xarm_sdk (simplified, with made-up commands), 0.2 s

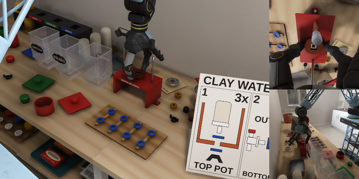R 770 137 114, 0 -1 -100, 100 7 0, 56, tips 0 -41 176, 30 124 157, 0 38 178, -30 124 157. Camera 22 -457 728, 62 51 -59, 64 -76 2
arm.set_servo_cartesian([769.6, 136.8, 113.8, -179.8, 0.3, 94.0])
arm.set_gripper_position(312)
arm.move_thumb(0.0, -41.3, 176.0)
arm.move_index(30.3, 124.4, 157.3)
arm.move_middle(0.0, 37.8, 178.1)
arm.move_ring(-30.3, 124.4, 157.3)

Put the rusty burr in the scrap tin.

arm.set_servo_cartesian([769.3, 136.9, 113.3, -179.7, 0.3, 94.0])
arm.set_gripper_position(209)
arm.move_thumb(0.0, -23.6, 172.0)
arm.move_index(30.3, 117.6, 163.0)
arm.move_middle(0.0, 14.1, 171.6)
arm.move_ring(-30.3, 118.2, 163.0)
